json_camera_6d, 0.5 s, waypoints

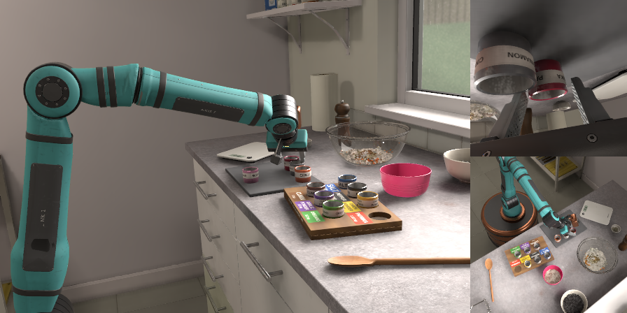R 168 4 1405, 22 50 84, -97 0 25, 57. Camera 410, -7 -97 -25
{"arm": {"position": [0.168, 0.004, 1.405], "rotation": [-0.123, 0.864, -0.488, -0.968, 0.005, 0.251], "gripper": 0.057}}

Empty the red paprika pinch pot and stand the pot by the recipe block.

{"arm": {"position": [0.167, -0.009, 1.402], "rotation": [-0.123, 0.864, -0.488, -0.968, 0.005, 0.252], "gripper": 0.036}}
